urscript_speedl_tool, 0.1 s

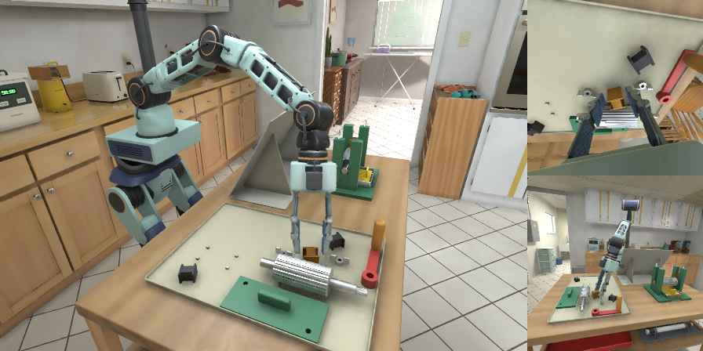R 93 440 540, -3 94 -35, 100 1 -7, 48. Base. Camera 487, -1 44 90, 100 3 0

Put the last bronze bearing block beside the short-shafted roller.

speedl(in_tool([0.000, 0.000, 0.000, 0.08, 0.03, -0.03]), a=5)
rq_move(210)
set_base([0.000, 0.000, 0.00])
